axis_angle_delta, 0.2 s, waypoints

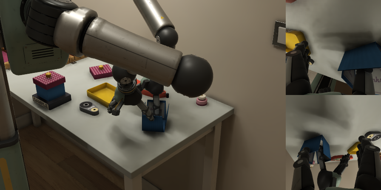R 330 -15 88, 21 41 -89, -72 67 14, 126, tips 0 -76 145, 23 74 147, 0 74 147, -23 74 147. L 411 77 40, -29 23 -93, 28 -91 -31, 126, tips 0 78 144, 23 -74 146, 0 -74 146, -23 -74 147. Base. Camera -47 -1150 807, 31 82 -48, 93 -36 -2

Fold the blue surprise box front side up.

right position: 2.0 2.4 0.0; rotation: 0.90 -0.23 0.37 0.5; gripper: 12.5; thumb: 0.0 0.3 0.1; index: 0.0 0.0 0.0; middle: 0.0 0.0 0.0; ring: 0.0 -0.1 0.0
left position: -0.3 0.4 -0.9; rotation: 0.90 0.43 -0.06 4.0; gripper: 11.9; thumb: 0.0 -0.5 0.2; index: 0.0 0.0 0.0; middle: 0.0 0.0 0.0; ring: 0.0 0.0 0.0
base: 0.0 0.0 0.0
